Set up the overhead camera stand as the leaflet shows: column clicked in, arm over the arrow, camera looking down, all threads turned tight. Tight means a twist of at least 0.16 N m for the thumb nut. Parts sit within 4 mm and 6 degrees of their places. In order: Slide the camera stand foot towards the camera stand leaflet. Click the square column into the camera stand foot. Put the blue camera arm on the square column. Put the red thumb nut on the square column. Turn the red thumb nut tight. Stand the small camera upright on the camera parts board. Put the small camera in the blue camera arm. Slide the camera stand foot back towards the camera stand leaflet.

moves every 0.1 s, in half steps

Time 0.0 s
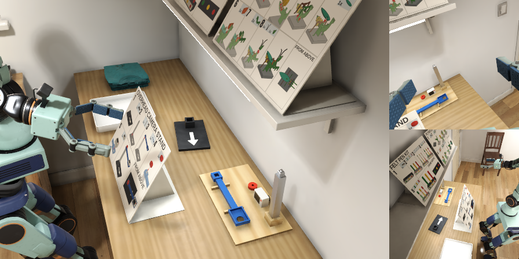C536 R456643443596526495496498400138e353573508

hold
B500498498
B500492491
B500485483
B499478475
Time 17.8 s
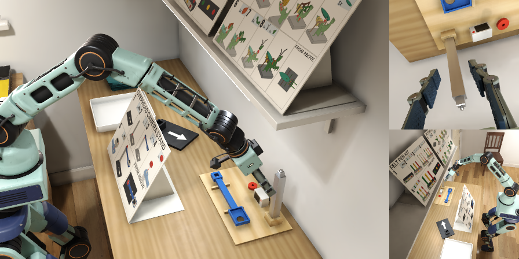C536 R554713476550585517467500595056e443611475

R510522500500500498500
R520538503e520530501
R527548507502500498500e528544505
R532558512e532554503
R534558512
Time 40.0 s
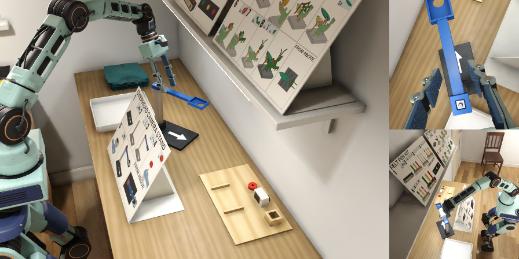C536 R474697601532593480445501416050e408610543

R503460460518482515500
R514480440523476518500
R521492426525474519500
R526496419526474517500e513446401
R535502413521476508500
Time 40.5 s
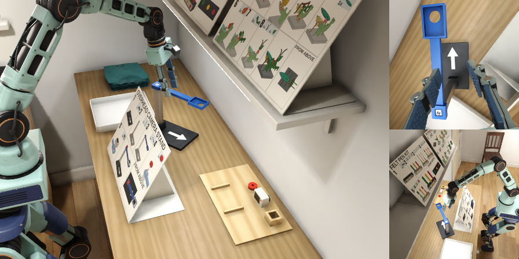C536 R479693582520598507465514408050e411592519

R547510405514478498500
R554518408504486489500
R562526409495494481500
R563534415492500478500
R566538420490508478500
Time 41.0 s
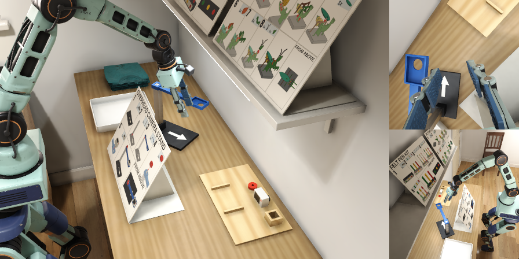C536 R495700557533594509474518405050e412588506

R572542423491514480500
R573544429494520485500
R575548432494524487500
R576550436494524487500
R579552441495522491500
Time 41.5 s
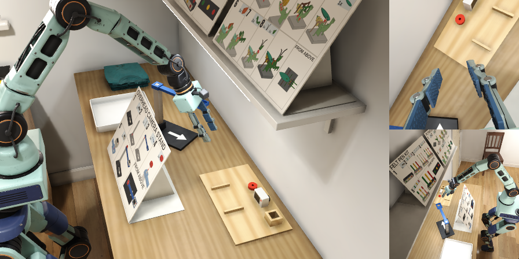C536 R516713538545589497459518411050e420595512

R582552445494522497500
R585556452491520503500
R586560460489518506500
R587562464486516510500e575606515
R583562467488514510500e573618511
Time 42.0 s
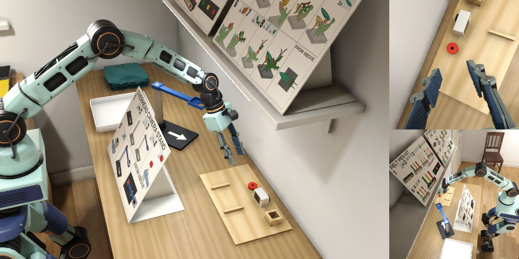C536 R539728526537591481443506418050e440617515

R569564473490510509500
R553564477493508505500
R533550485
R518534491
R507514497
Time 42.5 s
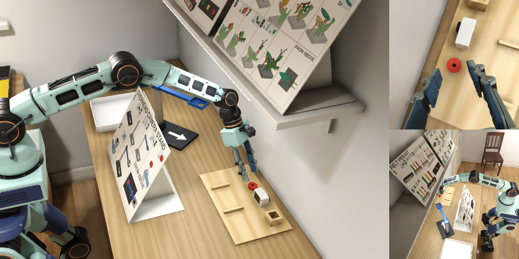C536 R549742521533591475439500421050e451640514

R502504500
hold
hold
R502506498
R507516497500500502500
R509530495
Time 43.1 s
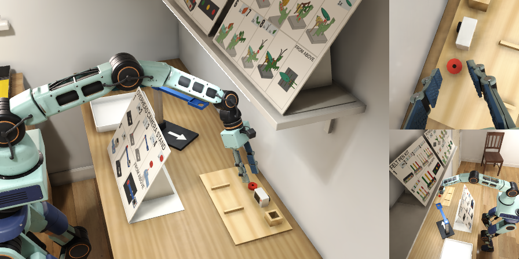C536 R550743521533591475439500420050e451642514

R514536492502500502500
R512534492
R509526493
R507520497
R507514497
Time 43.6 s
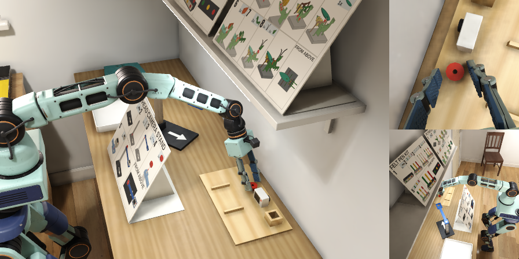C536 R553751519531592476439500421050e454652512

hold
hold
hold
hold
R500500500500500500460
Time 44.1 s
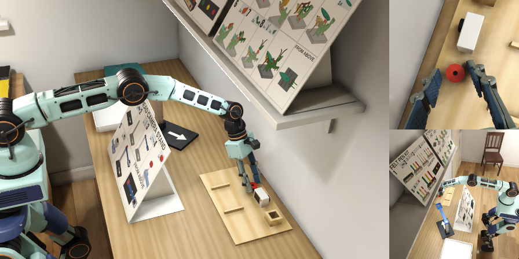C536 R553752519532592476439500420050e454653512

R500500500500500500460
R500500500500500500460
R500500500500500500460
hold
hold
